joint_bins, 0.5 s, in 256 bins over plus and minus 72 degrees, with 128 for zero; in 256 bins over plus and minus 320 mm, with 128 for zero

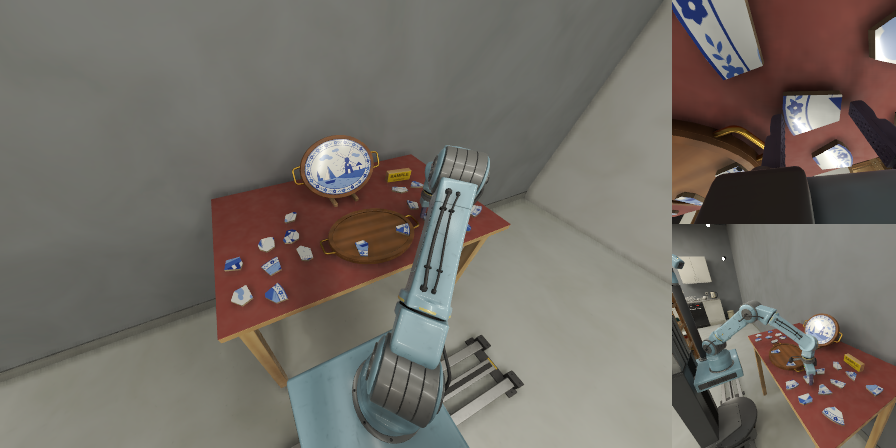R joints 47 51 3 75 -20 64 -35, 497 -443 21, -1 0 -100, -43 -90 0, 65. Torso joints 473. Base. Camera 16 152 624, 66 -29 -70, -40 -92 0

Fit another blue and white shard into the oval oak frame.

128 127 128 128 128 129 128 188 128 128 128 128
